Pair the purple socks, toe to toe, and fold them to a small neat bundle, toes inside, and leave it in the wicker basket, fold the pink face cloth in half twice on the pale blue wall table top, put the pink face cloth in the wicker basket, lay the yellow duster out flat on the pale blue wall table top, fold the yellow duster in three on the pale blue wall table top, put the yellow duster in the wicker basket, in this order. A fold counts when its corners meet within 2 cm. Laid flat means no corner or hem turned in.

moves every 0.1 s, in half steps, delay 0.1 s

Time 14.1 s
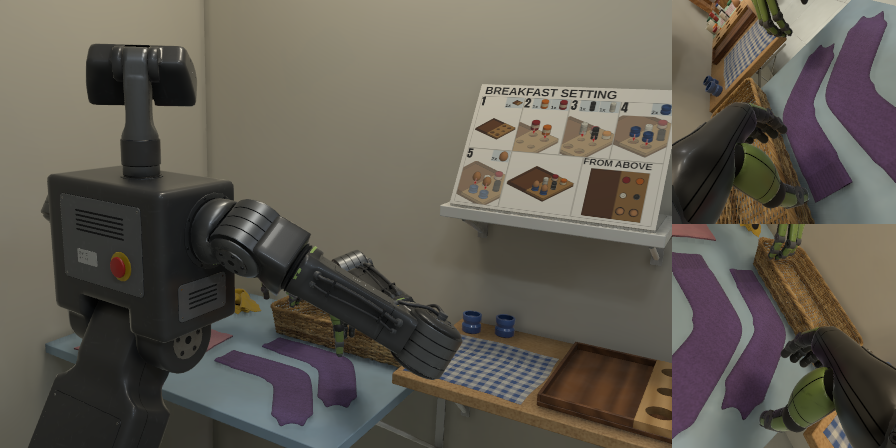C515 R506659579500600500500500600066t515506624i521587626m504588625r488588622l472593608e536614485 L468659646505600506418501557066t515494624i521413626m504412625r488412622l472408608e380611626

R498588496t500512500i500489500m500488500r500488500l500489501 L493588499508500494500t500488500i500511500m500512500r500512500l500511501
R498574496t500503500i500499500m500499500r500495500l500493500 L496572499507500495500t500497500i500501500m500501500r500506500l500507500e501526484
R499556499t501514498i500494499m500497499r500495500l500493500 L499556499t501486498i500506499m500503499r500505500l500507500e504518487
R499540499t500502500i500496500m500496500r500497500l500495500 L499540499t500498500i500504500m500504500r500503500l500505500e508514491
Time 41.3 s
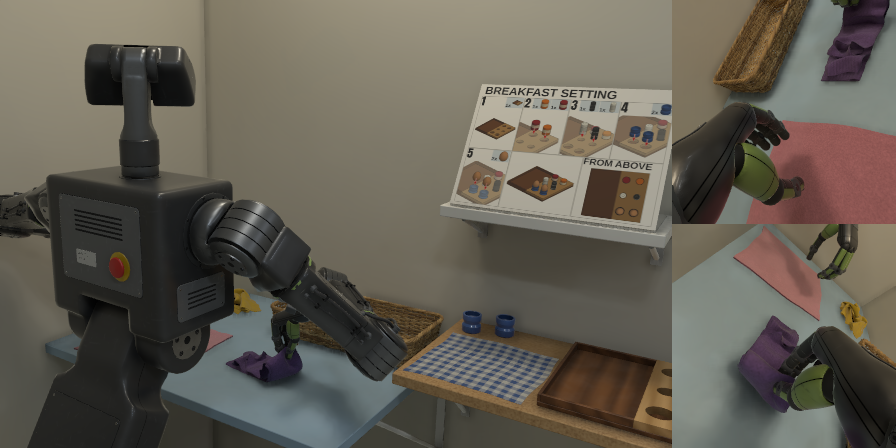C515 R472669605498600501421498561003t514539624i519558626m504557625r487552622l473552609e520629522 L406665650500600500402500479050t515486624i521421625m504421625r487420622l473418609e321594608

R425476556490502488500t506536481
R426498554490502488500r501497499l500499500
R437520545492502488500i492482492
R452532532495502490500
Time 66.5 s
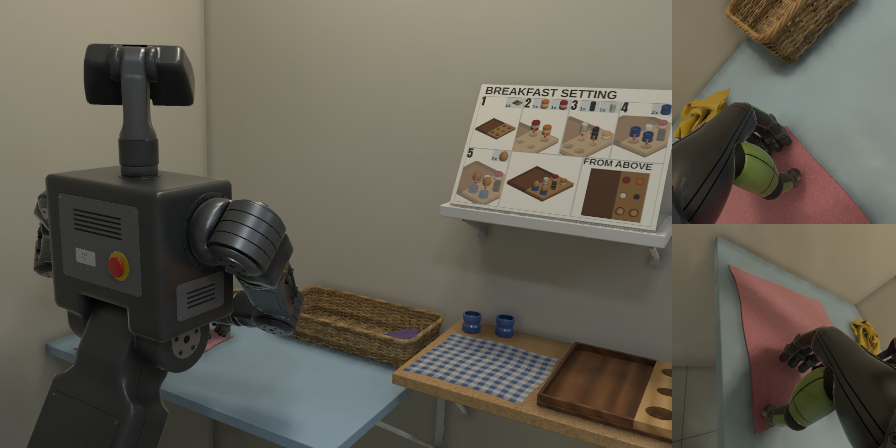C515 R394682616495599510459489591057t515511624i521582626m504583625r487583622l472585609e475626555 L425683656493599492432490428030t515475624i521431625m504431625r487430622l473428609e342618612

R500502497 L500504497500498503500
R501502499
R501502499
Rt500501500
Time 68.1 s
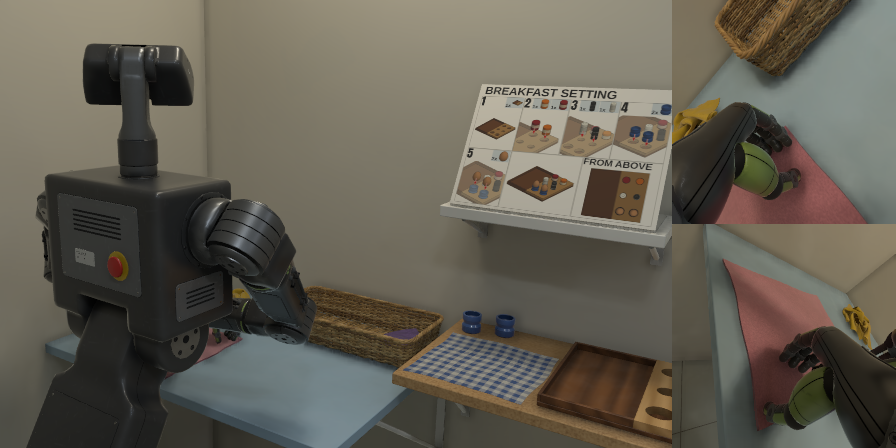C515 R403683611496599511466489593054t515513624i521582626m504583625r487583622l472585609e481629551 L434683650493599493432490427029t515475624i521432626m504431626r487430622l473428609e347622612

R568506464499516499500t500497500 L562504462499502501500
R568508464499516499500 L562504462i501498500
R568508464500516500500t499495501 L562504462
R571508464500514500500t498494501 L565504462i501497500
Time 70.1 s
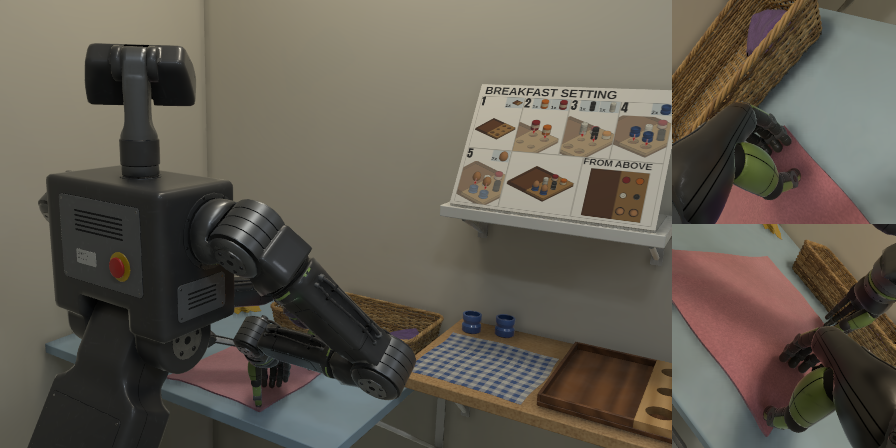C515 R465683578501599511516489598058t514509624i521582626m504583625r487583622l472585609e523631504 L493683616493599493429490430030t515475624i521430625m504431625r487430622l473428609e402635601

Rt500500501
R504498498t501505501i500495500m500495500r500495500l500495500 L496496499t500508500i500489500m500489500r500493500l500493500
R508482500t501505500 L487476505i500488500m500488500
R512466505m500495500e515484508 L476460511i500489500m499489500l500494500
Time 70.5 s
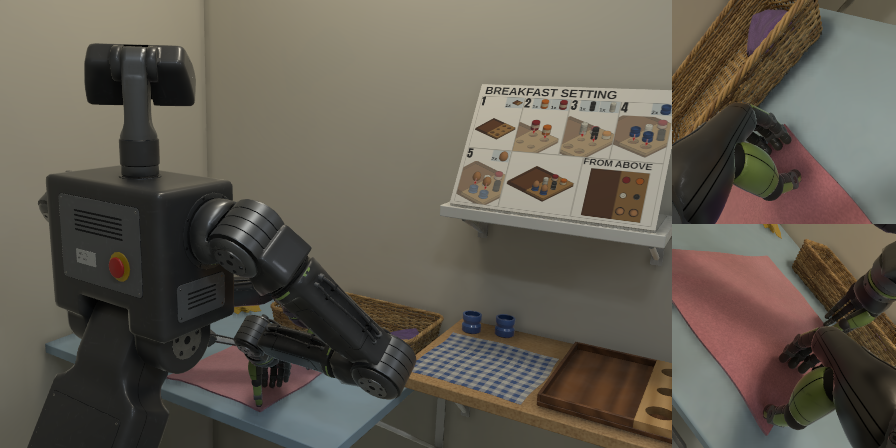C515 R466682578501599510516490598051t514513625i521579626m504579625r487579622l472581609e524630504 L492681616492599492429489430044t515481624i521422626m505423626r487425622l473423609e401635602

R512460508t501500500i500499500m500499500r500497500l500498500 L461454513501498499500i500498500m499498500
R510466509t501505500i500497500m500499500r500494500l500494500 L443462515i500503500m499503500
R509478511t500502500i500499500r500499500l500499500 L419478515503496497500i500505500m500504500
R509486514t500504500i500497500m500498500r500502500l500502500 L402490516504496496500
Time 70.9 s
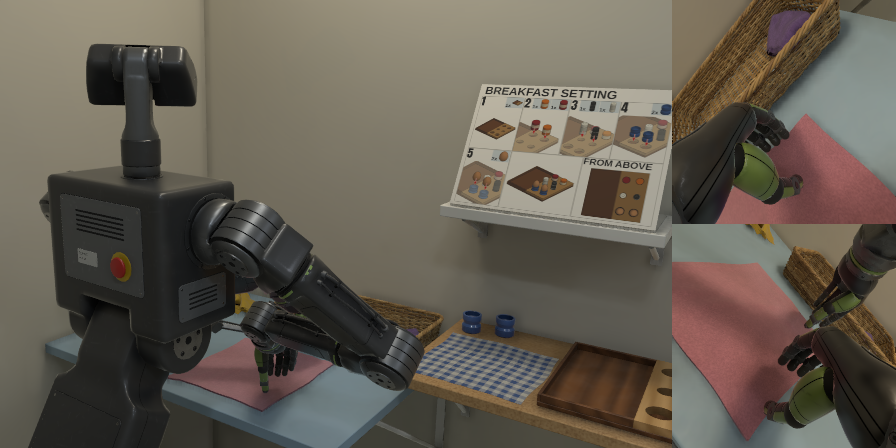C515 R469675580501599511516489598045t515517625i521576626m504577625r487574622l472576609e527627506 L481673620494600494431492428047t515483624i521421625m504422625r487423622l473421609e389635606

R511490515t499500500i500501500m500499500l500503500 L394496515507494495500e394500509
R512492516 L394496515506494497500
R514494518499504499500t500499500m500501500 L394496515504494496500
R517494520497512500500 L397498512504492496500
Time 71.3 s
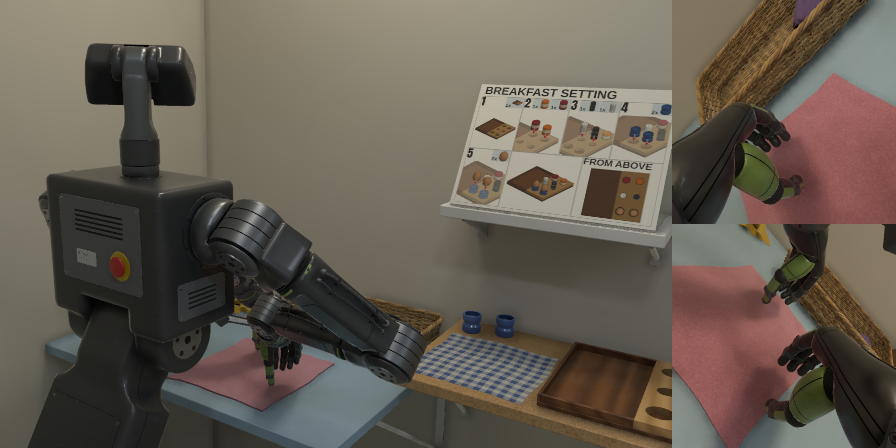C515 R471674583502599511516489598044t515517625i521576626m504576625r487577622l472579609e528626507 L460673624498600498433497426046t515484624i521423625m504423625r487423622l473421609e371635607

R518494527494524503500 L404500504503488500500
R520498532492532503500 L416500500500486500500
R520500532490536502500e478510542 L429502498500486500500
R518504530490534502500e479508541 L439508496499488501500
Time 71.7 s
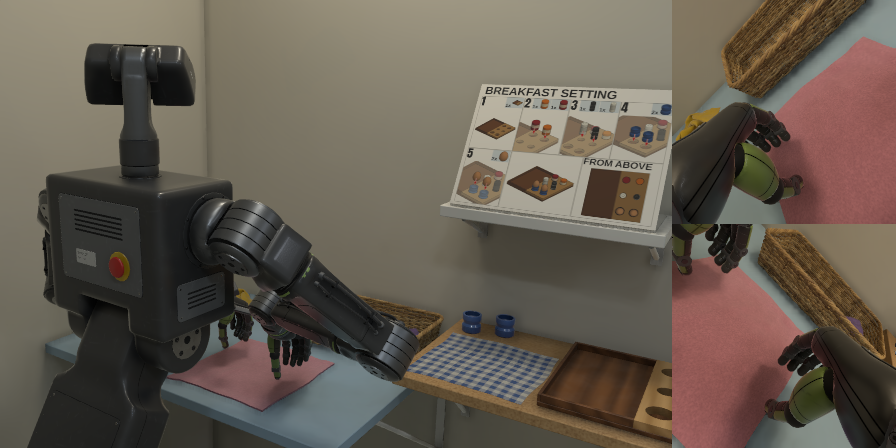C515 R476674590501600505535495593045t515516625i521577626m504577625r487578622l472579609e525627512 L440673626500600499440499420046t515484624i521423625m504423625r487423622l473421609e350632604

R517514526492530503500 L449518494499490501500
R514526518494524503500 L462528495500492500500
R507534507497512500500 L480534495
R501530501 L494530497
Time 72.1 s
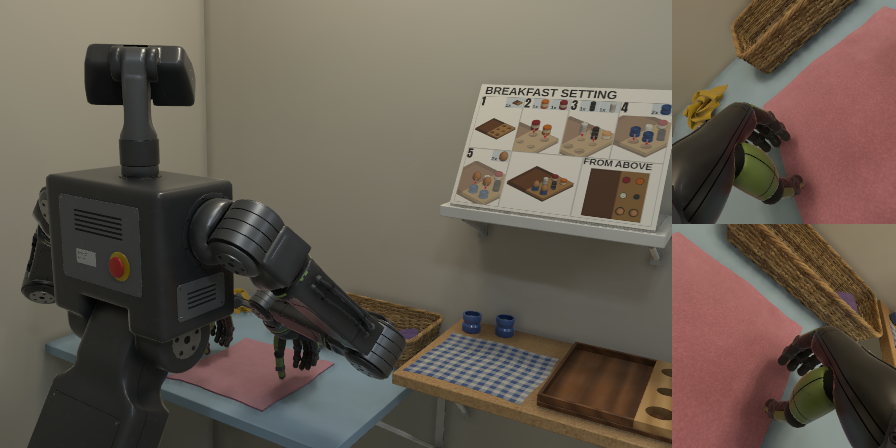C515 R479678595500600499554501584046t515516625i521577626m504577625r487578622l472579609e521629519 L430678626500600499446499416046t515484624i521423625m504423625r487423622l473421609e340629601

R500516497
L501502499
hold
hold
R501500499 L500500497
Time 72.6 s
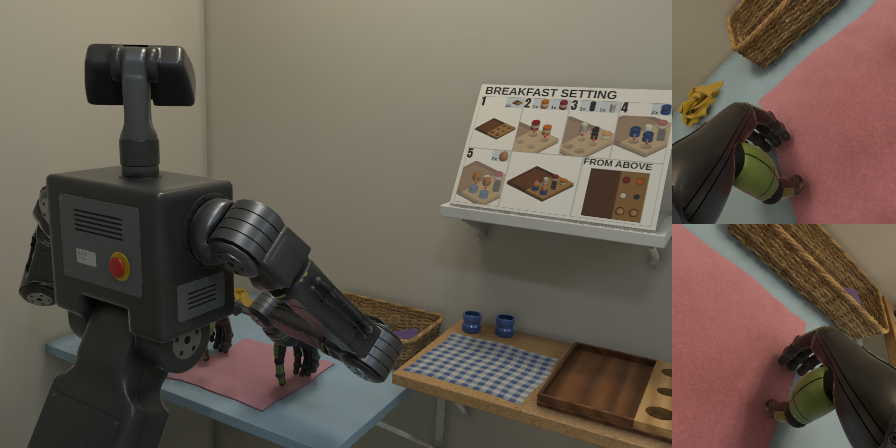C515 R479681595500600499553500584046t515516625i521577626m504577625r487578622l472579609e519631518 L430681626500600499446499416046t515484624i521423625m504423625r487423622l473421609e339630599

R504506498 L500506497501498501500
R504512498501500501500 L499512499
R504512498 L500512500
R504508498 L500508500
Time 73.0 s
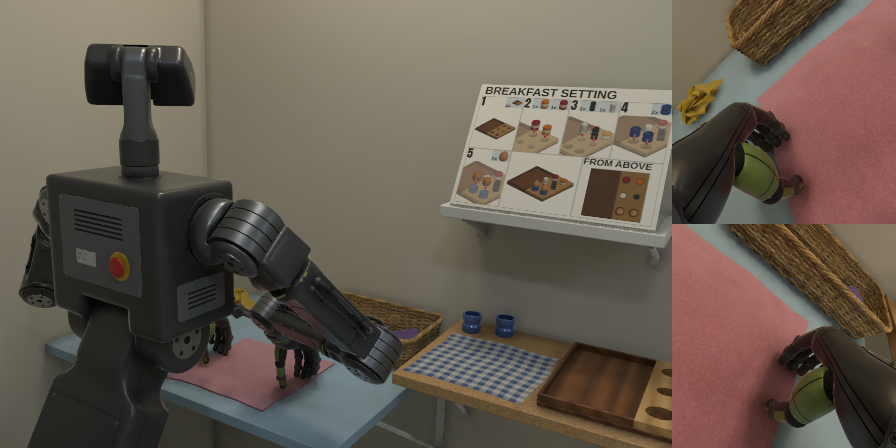C515 R480683595500600500553500585046t515516625i521577626m504577625r487578622l472579609e519631517 L430683626499600499447499415046t515484624i521423625m504423625r487423622l473421609e340630599

R501506499 L499508499
R501506499 L500506497
Rt500501500 Lt500499500
hold
L499504499i499498500
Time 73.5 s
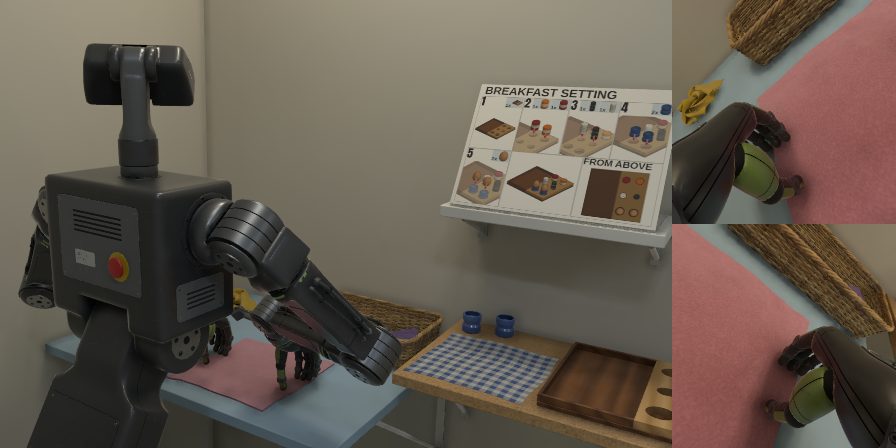C515 R480684595500600500553500585046t515516625i521576625m504577625r487578622l472579609e519631517 L430683626500600500447500415045t515484624i521424625m504424625r487423622l473421609e340631598

hold
R500506497
Ri500501500 Lm500498501
Rt500502500m500501501
Li500499500
Rt500502499
hold
Rt500506500i500495500m500495500r500495500l500495500 Lt500495500i500504500m500504500r500506500l500506500
Rt500504500
Rt500504500i500495500m500495500r500495500l500495500 Lt500495500i500504500m500505500r500506500l500506500
R501504496t500504500i500495500m500495500r500495500l500495500 Lt500496500i500504500m500505500r500506500l500505500
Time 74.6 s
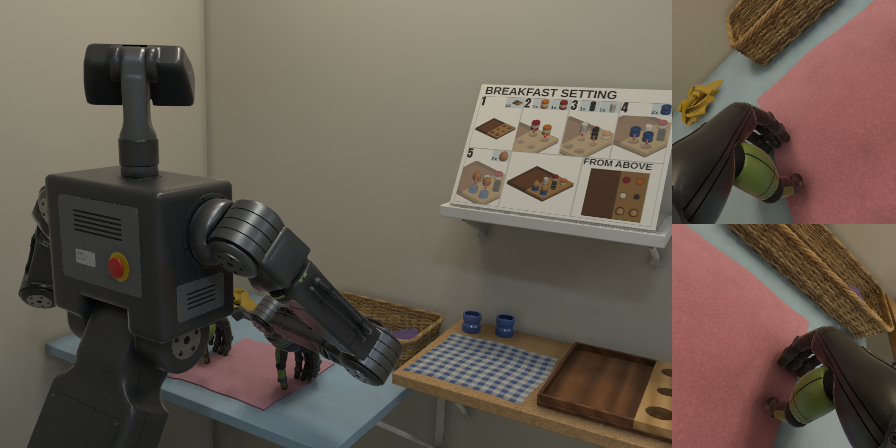C515 R480684595500600501553499585039t515520624i521574625m504574625r487574622l472575609e519632517 L430683626500600500447500415040t515481624i521426625m504426625r487427622l472425609e340631598

Ri500495500m500495500r500495500l500495500 Lt500496500i500504500r500506500l500505500
Ri500495500m500495500r500495500l500495500 Lt500496500i500504500m500504500r500506500l500505500
R500506497t500504500i500495500m500495500r500495500l500495500 L498506496t500495500i500504500m500504500r500506500l500505500
Rt500504500i500495500m500496500r500495500l500495500 Lt500495500i500504500m500504500r500506500l500505500
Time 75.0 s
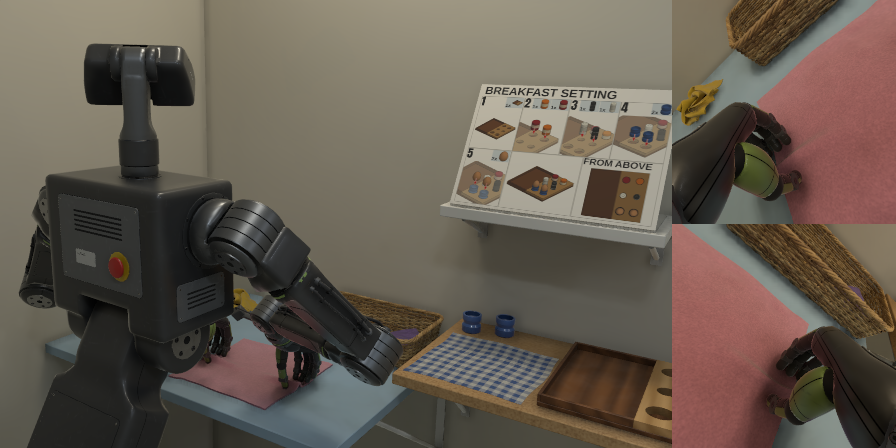C515 R480684595500600501553500585030t515523624i521568625m504567625r487567622l472569609e519632517 L430683626500600500447500415032t515477624i521430625m504431625r487435622l472432609e340631598

Rt500505500i500495500m500496500r500495500l500494500 L497504497t500495500i500504501m500504501r500506500l500505500
Rt500505500i500495500m500496500r500495500l501494500 Lt500494500i500504501m500504501r500506499l500505500
R501504496t500505500i500495500m500496500r500495500l501494500 Lt500494500i500505500m500504500r500506499l500505500
Rt500505500i500494500m500496501r500495500l500494500 Lt500494500i500507500m500505500r500506500l500505500
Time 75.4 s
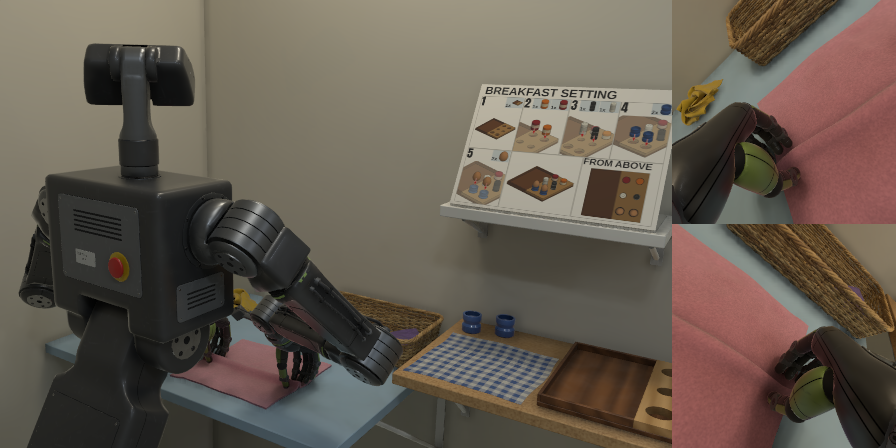C515 R480684595500600501553500585021t515526624i521563626m504563625r487562622l472562609e519632517 L430683626500600500447500415023t515473625i521434626m504436625r487442622l472438609e340631599

Rt500505500i500494500m500496501r500495500l500495500 Lt500494500i500507500m500505500r500505500l500505500
Rt500506500i500494500m500495500r500495500l500495500 Lt500494499i500506499m500505500r500505500l500505500
Rt500506500i500494500m500494500r500495500l500494500 Lt500494499i500508499m500505500r500506500l500505500
Rt500506500i500493500m500494500r500494500l500494500 Lt500494500m500505500l501505500
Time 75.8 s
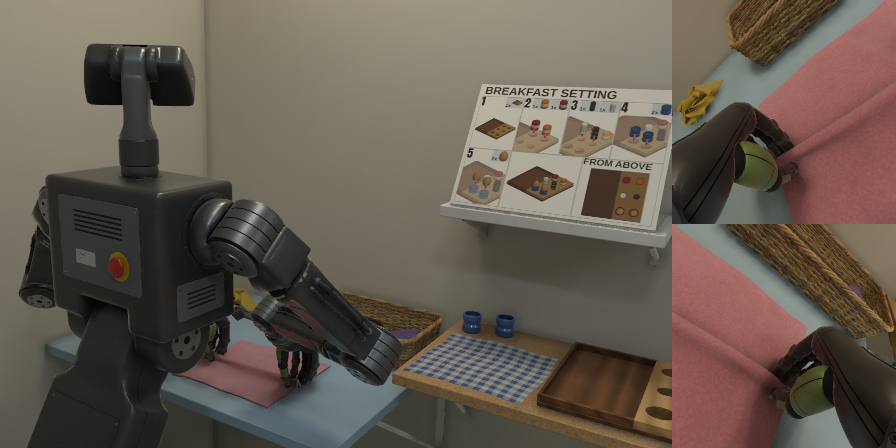C515 R480684595500600501553500585011t515531625i521556626m504558626r487556622l472556609e519631517 L430683626500600500447500415010t515466625i521441626m504441625r487449622l472444609e340631599

Rt500506500i500493499m500495500r500494500l500495500 Lm500505500l501505500
Rt500507500i500493498m500494500r500495500 Lt500494500i500507499m500505500
Rt500503499m500494499 Lt500499499m500505500
Rt500508498m500497499 Li500504499m500506499l500501500
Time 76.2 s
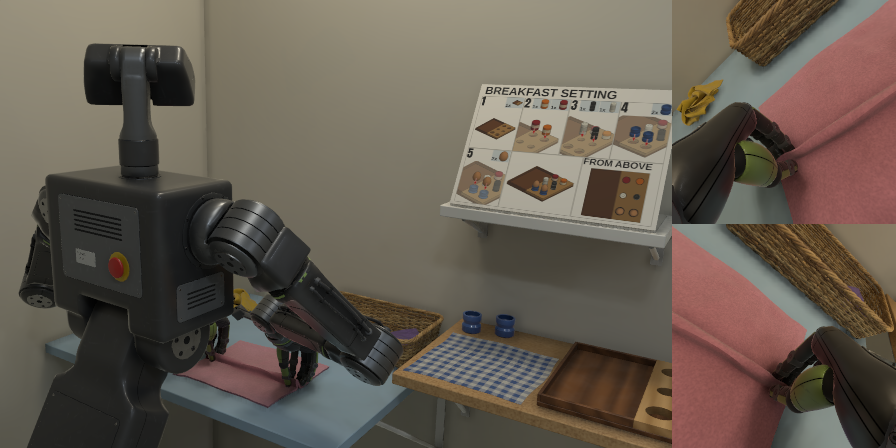C515 R480684595500600501553500585003t515534626i522552626m504553626r487549622l472549610e519631517 L430683626500600500447500415004t515464625i521445626m504446626r487453622l473450609e340631599

Rt501522492i498487495m500494496 Li500502499m500507499
Rt503535485i497481492m501491495 L498506496t501483495i499508497m500503498
Rt505541480i497478489m501489494 Lt503470489i499514494m501505496
Lt505460481i498520490m501508494
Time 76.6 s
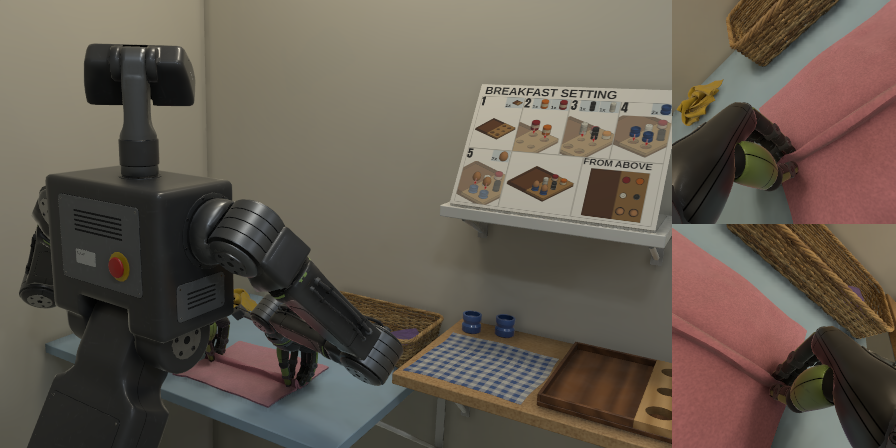C515 R480684595500600500553500585000t515535625i521550626m504551626r487547622l472549610e519631517 L430683626500600500447500415002t515466625i521447626m504450626r487453622l473451609e340631599

Li498521490
hold
hold
R498482490493500502500 L495482490493500505500
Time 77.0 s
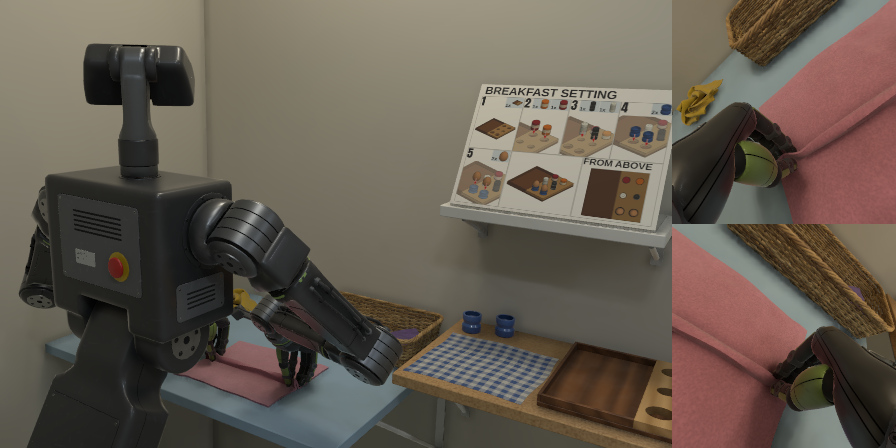C515 R480684595499600500553500585000t515537625i521551626m503551625r487547622l472549610e519632517 L430683626500600500447500415000t515462625i522447626m503449625r487453622l473451609e340631599

R496458483486500506500 L494460483488500508500
R493442480483500509500 L495444479486500509500
R490440478483500509500 L495442476485502511500
R492460485 L496462483
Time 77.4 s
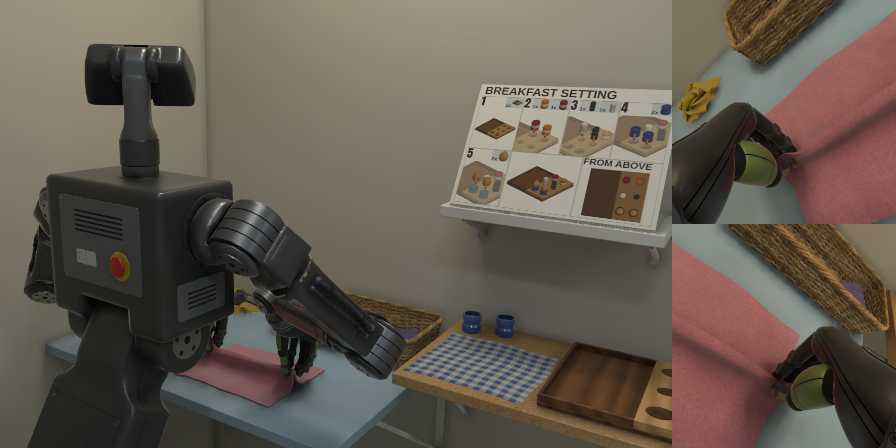C515 R478675591494599490553511584000t515538625i521552626m503550625r487547622l472549610e521630519 L429675622494599491447489416000t515462625i522447626m503449625r487453622l473451609e341629601

R498486493496500502500i497477489
R500498497 L501498499499500501500
hold
hold
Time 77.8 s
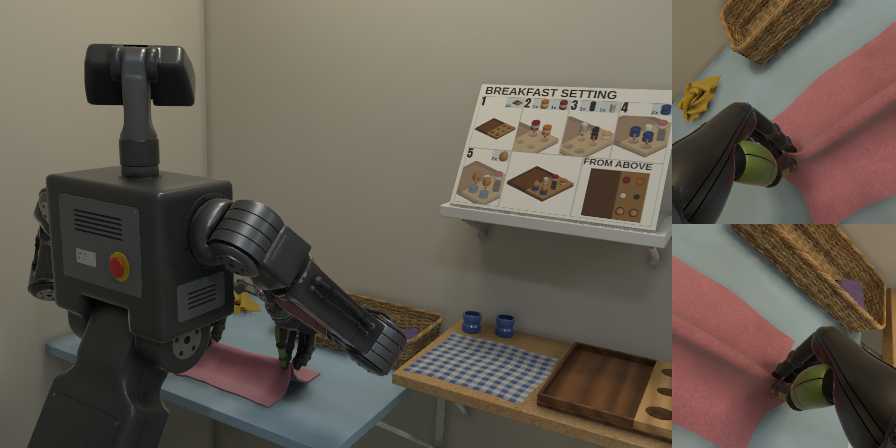C515 R478672590493599487553515583000t515538625i522552626m503550625r487547622l472549610e521628520 L429672621492599488447486416000t515462625i522447626m503449625r487453622l473451609e342628603

R498478490497500503500 L497478492496500502500
R495458482492500506500e510484512 L494456483490500505500
R492440473485500511500 L492438473485500511500
R488428465481500512500 L490428466479500514500
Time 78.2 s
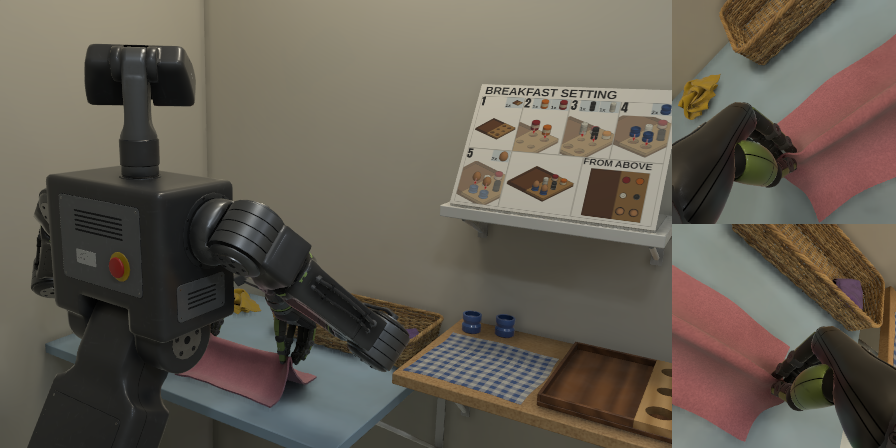C515 R477666588489598483553520583000t515538625i522552626m503550625r487547622l472549610e522627521 L427666619489598483448480417000t515462625i522447626m503449625r487453622l473451609e343627605

R484426455477500514500e512470525 L485426457477502514500e530484533
R484434453477500514500e524452527 L485434454477502514500e525468541
R499464477e528450520 L499464480488500508500e516466539
R515498511499500499500e523460510 L515498513500500500500e508474527
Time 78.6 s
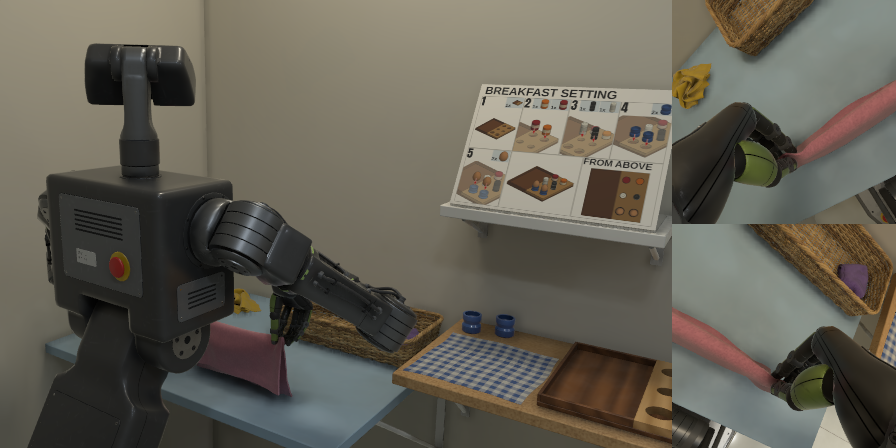C515 R474651579480593469550537578000t515538625i522551626m503550625r487547622l472549610e527617527 L425651610480593469449463422000t515462625i522447626m503449625r487453622l473451609e349621614

R527518538507502495500e519468506 L527518538507500495500e509488514
R534524552510502495500e510480504 L534522552510500495500
R537528558511500494500 L537528558511500494500
R535530556511500494500 L537530558512500492500
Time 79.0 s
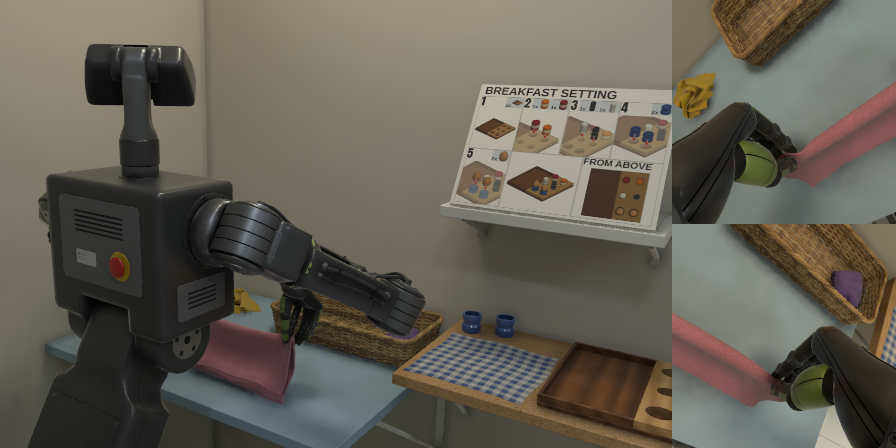C515 R481657590483595474552530580000t515538625i522551626m503550625r487547622l472549610e529613528 L432657621483595474448469420000t515462625i522447626m503449625r487453622l473451609e352620616

R535534554510500495500 L535534554510500492500
R534538552510500495500 L534538552508500494500e522520493
R532542548508500494500e486518503 L531542550507498495500e524522492
R528546544507500495500 L529544545507498495500
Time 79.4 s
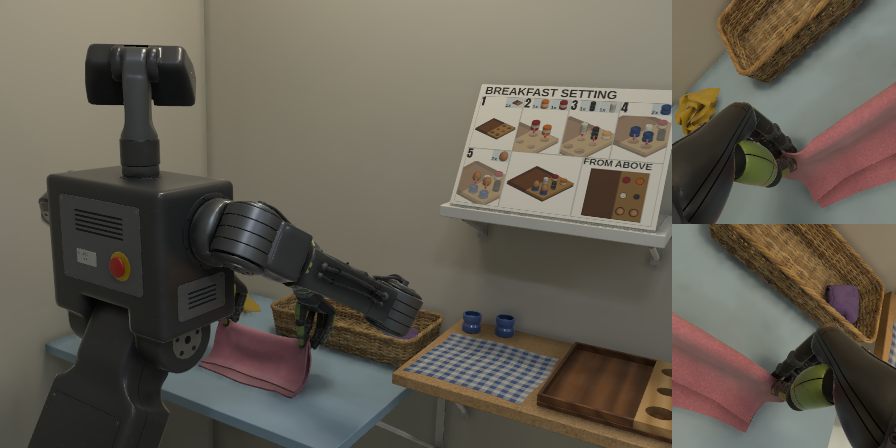C515 R488664601487597479553524581000t515538625i522551626m503550625r487547622l472549610e528614529 L439664632487597479447475419000t515462625i522447626m503449625r487453622l473451609e355623615

R525548541 L526548540506500497500
R523546537504500498500 L523548537506500497500
R520542532 L521540533
R517534526 L518534527
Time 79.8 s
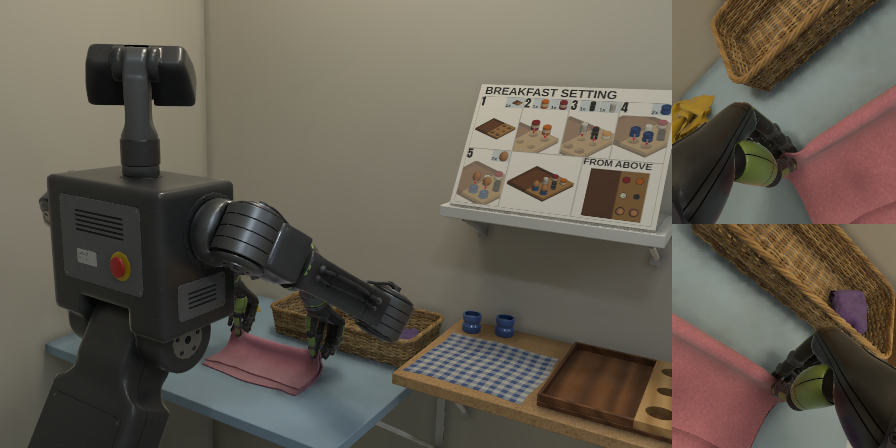C515 R494675610489598482553522582000t515538625i522552626m503550625r487547622l472549610e525618531 L445675641488598482447478418000t515462625i522447626m503449625r487453622l473451609e361626614

R514526521 L514526523
R512520516 L511520518
R508512510 L508510510
hold
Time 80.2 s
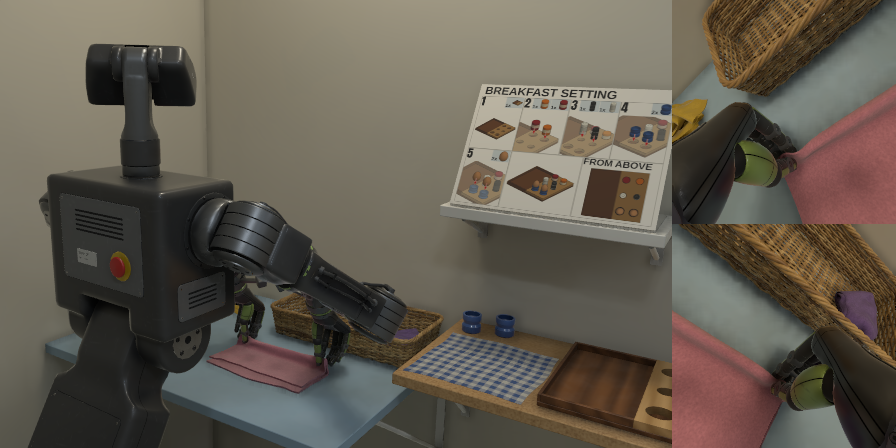C515 R497681614489598482553521582000t515538625i522551626m503550625r487547622l472549610e522619533 L448681646488598482447479418000t515462625i522447626m503449625r487453622l473451609e365628614

hold
hold
hold
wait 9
R500496497511500494500 L498496496511500494500
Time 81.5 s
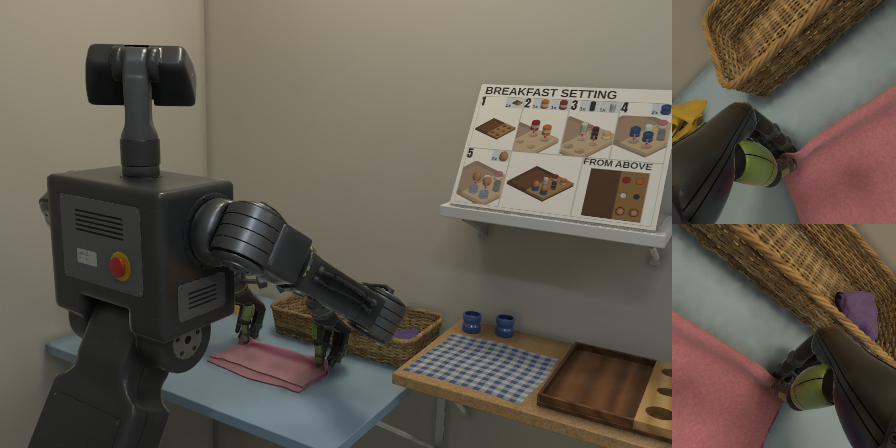C515 R497681615489598482553521582000t515538625i522551626m503550625r487547622l472549610e522619533 L448681646489598482447479418000t515462625i522447626m503449625r487453622l473451609e366628614

R498494496522500488500 L497496494522500488500
R495494493528500485500 L495496493526500483500
R497496492530500482500e504512474 L497494494527500482500
R497498492530500482500e502514477 L498496493530500482500
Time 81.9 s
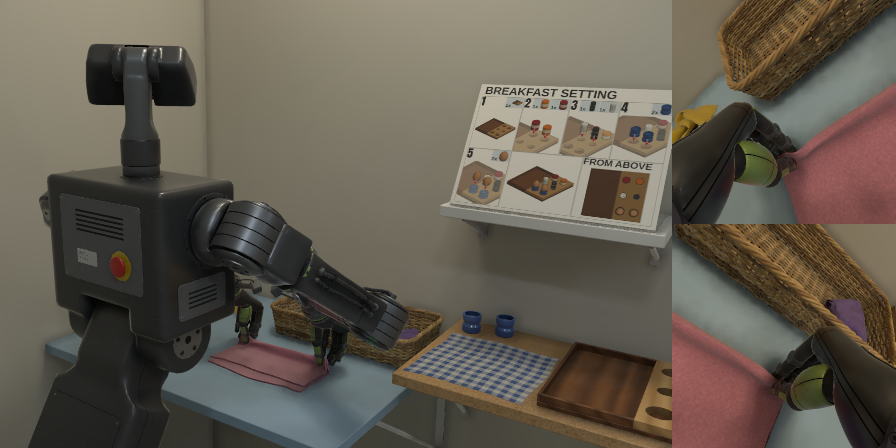C515 R497680615497600496554506584000t515538625i522552626m503550625r487547622l472549610e523621529 L448681646497600495446494416000t515461624i522446626m503449625r487453622l473451609e360629611

R498496496530500482500 L498498493530500482500
R497498494530500482500 L498498493530500482500
R497498494530502482500 L498498496530500482500
R500500494530502482500 L500500494530500482500e479518464
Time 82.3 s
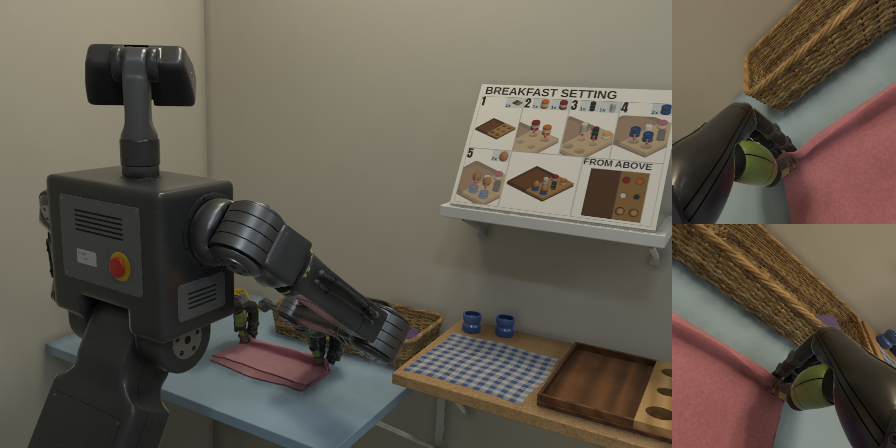C515 R497680615511598518553478582000t515538625i522552626m503550626r487547622l472549610e522625523 L448680646511598518447521418000t515461624i522446626m503448625r487453622l473451609e353633604

R500500494530500482500 L500500494530500482500
R500500494530500482500t505537481 L498500496530500482500
R498500496530500482500e485518489 L498502496530500482500
R498502496526500483500 L500502494526500483500
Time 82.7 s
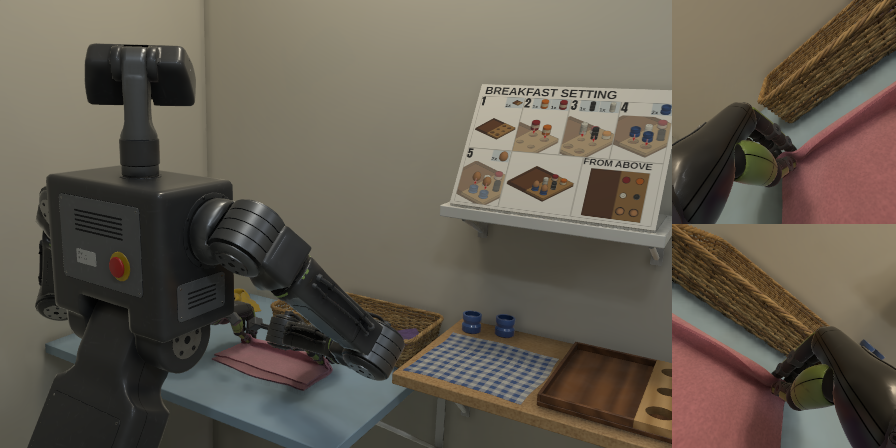C515 R497680615525589539548453574000t515539625i522552626m503551626r487547622l472549610e519631518 L448680646525589539452546425000t515460624i522446626m503448625r487453622l473451609e349638595

R500500497521500486500 L498502496521500486500
R499498499512500492500 L499500499512500492500
hold
hold
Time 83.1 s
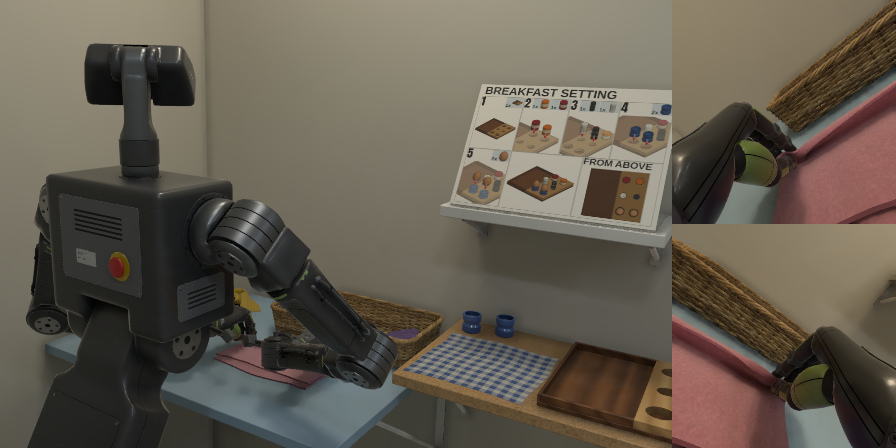C515 R497680615533579552543438566000t515539625i522552626m503551626r487547622l472549610e517633517 L448680646533579551457561433000t515460624i522446626m503448625r487453622l473451609e348641587

L500498497
hold
R500498497
hold
R501498499499500501500 L500498500499500501500
R501498501489500506500 L503496503490500508500
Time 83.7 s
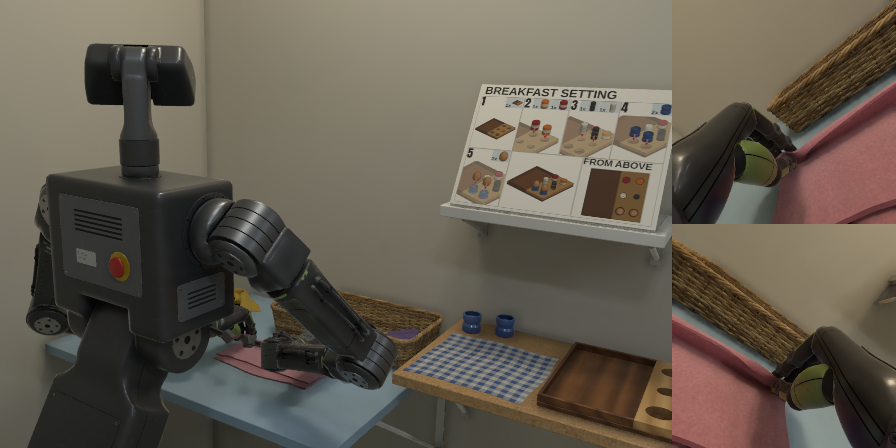C515 R497680615533579552543438566000t515539625i522552626m503551626r487547622l472549610e517633517 L448680646533579551457561433000t515460624i522446626m503448625r487453622l473451609e348642587

R504496504478500512500 L503494506479500514500
R506496505471500517500 L505496507473500518500
R505496507468500520500e517474523 L505496507470500518500
R506496508468500520500e517472529 L505496507468500520500
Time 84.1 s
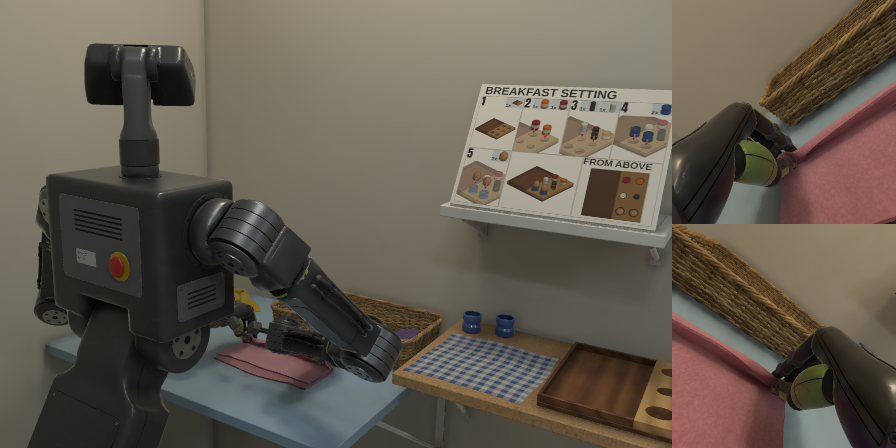C515 R498680616524589538549455575000t515539625i522552626m503551626r487547622l472549610e519631519 L449680647524589538452545425000t515460624i522446626m503448625r487453622l473451609e349639594

R506496508468500520500e514472529 L506496508467500521500
R505498507467500521500 L505498507467500521500
R505498507467500521500 L505498507468500520500
R505498507468498520500 L506498508468500520500
